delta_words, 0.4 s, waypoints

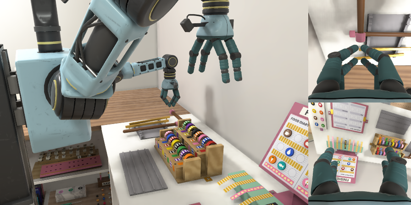R 141 115 604, 0 100 0, -47 0 88, 112, tips 19 -66 131, 19 66 131, -19 66 131, -19 -66 131. L 73 397 1236, 1 100 -2, -96 0 -28, 4, tips 19 10 131, 19 -10 132, -19 -12 131, -19 11 131. Base. Camera 532, -1 30 95, 100 3 0

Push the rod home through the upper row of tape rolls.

R right 0 L left 7 down 1 away 25 tipaway 1 close 3t500496500i500506500m500508500r500494500 B500500500
